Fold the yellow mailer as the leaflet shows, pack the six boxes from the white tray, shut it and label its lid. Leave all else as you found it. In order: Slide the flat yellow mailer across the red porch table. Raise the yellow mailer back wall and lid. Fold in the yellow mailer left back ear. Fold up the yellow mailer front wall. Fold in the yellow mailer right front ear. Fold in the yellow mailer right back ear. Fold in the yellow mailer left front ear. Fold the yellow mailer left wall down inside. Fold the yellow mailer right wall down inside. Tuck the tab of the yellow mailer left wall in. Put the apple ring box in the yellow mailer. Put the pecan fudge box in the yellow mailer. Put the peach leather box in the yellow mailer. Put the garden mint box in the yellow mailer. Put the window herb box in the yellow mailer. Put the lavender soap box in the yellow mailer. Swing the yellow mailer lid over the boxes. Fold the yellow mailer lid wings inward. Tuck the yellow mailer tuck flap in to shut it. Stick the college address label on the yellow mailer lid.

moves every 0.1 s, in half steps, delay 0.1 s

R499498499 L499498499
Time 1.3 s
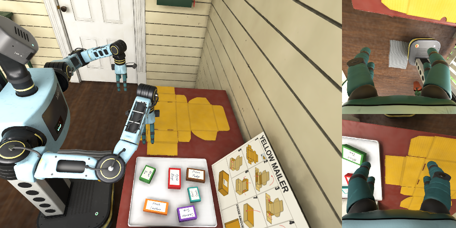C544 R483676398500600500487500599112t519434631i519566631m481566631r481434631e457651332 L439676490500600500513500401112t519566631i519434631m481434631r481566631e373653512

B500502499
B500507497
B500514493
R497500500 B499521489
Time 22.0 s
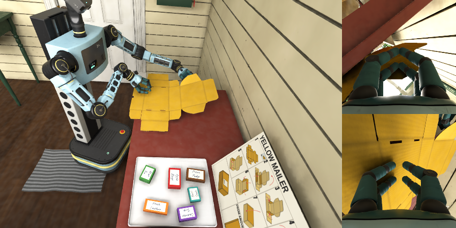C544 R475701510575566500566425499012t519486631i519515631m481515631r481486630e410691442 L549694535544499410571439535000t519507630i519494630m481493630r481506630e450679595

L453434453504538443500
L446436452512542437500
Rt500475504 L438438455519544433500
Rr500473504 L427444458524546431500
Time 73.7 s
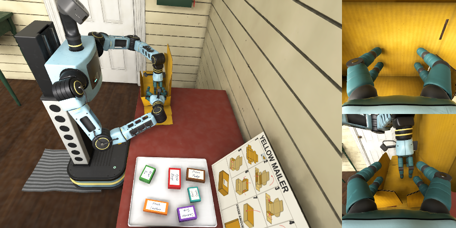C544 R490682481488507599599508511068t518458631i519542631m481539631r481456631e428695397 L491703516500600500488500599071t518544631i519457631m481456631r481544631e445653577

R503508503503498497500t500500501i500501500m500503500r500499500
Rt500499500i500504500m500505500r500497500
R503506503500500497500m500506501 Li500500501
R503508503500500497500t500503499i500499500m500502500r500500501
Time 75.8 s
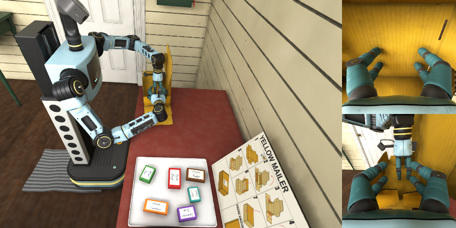C544 R491683484488507599599505512046t518469631i519531631m481532632r481466632e429695399 L491703517500600500488500599075t519547631i519455631m481455631r481544631e445653577

L499426499t500495500i500505500m500505500r500496500
Rr500501500 L497426500497500500500t500499500i500502500m500502500r500498500
L492432509492500500500t500493500i500511500m500512500r500488500
Rm500505500 L485438522484500499500t500495500i500505500m500505500r500496500
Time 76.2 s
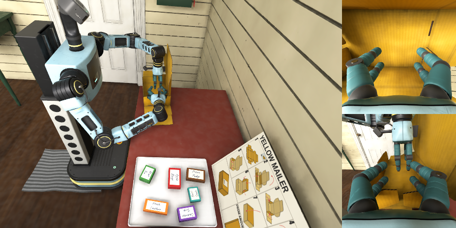C544 R491683484488508599599504512046t518469631i519531631m481532631r481467631e429695399 L490690517500600499488501599071t519544631i519457631m481458631r481543631e446649577

L473450535472500498500t500495500i500505500m500505500r500495500
L462460549459500497500t500497500i500504500m500504500r500496500
Rr500500501 L451468561450500497500t500491499i500514498m500514498r500486498
L445474567448500497500t500495500i500504500m500504500r500496500
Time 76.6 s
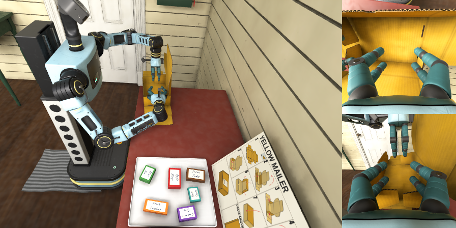C544 R491683484488507599599504512046t518469631i519531631m481532631r481468631e429695399 L486681522502599484488516598059t519538631i519463631m481464631r481537631e437646586

L441478568452500498500t500495500i500504500m500503500r500496500
Rm500504500 L437484564458500501500t500497500i500504500m500504500r500496500
L431490561466500504500t500492498i500514497m500514497r500486497
L425496556473502508500t500499500i500502500m500502500r500498500
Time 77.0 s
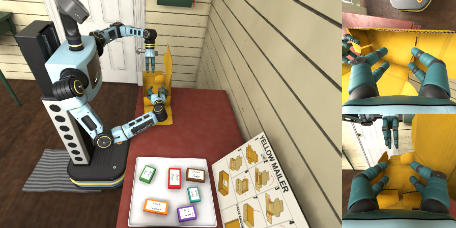C544 R491683484488508599599504512046t518469631i519531631m481532631r481468632e429695399 L478677531503591459489541591046t519532631i519469631m481470631r481530631e412640598

L419504553483502512500t500493499i500510498m500510498r500490498
L415510549492504514500t500498501i500499501m500498501r500502501
L415518546498504514500t500497501i500502501m500501501r500498501e416454490
Rm500503500r500500499 L416526542499506516500t500497501
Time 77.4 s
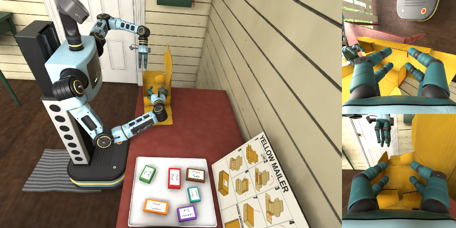C544 R491683484488508599599504512046t518469631i519531631m481532631r481468632e429695399 L462676542499584446487553584029t519525630i519479629m481480630r481521630e393628600

Rm500503501 L430542536500504514500t500496501i500503501m500503501r500497501
L451562525t500495500
L474582516t500495500i500504500m500504500r500495500
L492596509t500495500i500505500m500504500
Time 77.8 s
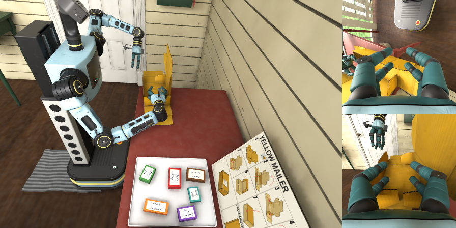C544 R491683484488508599599504512046t518469631i519531631m481532631r481469631e429695399 L450683549492584446485553584025t519521631i519480631m481480631r481520631e382622598

L517588502501500499500t500496499i500505499m500506499r500494499
Rm500502500 L548562502501498493500t500490496i500515494m500516494r500485494
L574534498501496487500t500497499i500504499m500504499r500496499
Rr500499501 L589514496501496484500t500493498i500510496m500510496r500490496
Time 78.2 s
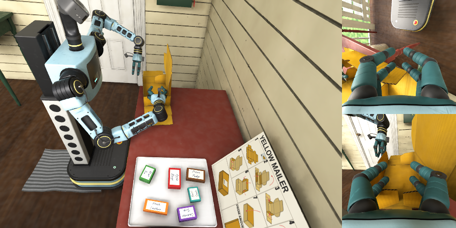C544 R491683484488508599599504512046t518469631i519531631m481532632r481469631e429695399 L452697550492583445485553583011t519514630i519487630m481488630r481512630e387626599

L590504483500494483500t500504502i500494503m500493503r500507503
L587500469501494484500t500504502m500491504
Rm500502499 L579500451502494486500m500489504
L573498437503496489500m500491503
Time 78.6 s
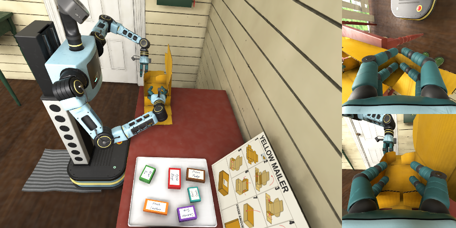C544 R491683484488508599599504512046t518469631i519531631m481532632r481468631e429695399 L467700548500584445488555583008t519513630i519489630m481489630r481511630e397633600

L560500428501498490500
L542502418m500495501
L512504415500498497500m500501499
Rr500501499 L479506417500500503500i500498501m500503499
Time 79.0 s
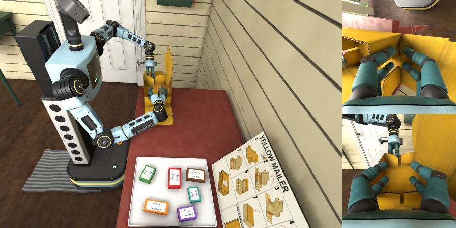C544 R491683484488508599599503512046t518469631i519531631m481532631r481468632e429695399 L478700537506584446490555583012t519515631i519487631m481481632r481515631e407640599

L466504437500500506500m500504499
L472502463i500497501
Rm500501501
hold
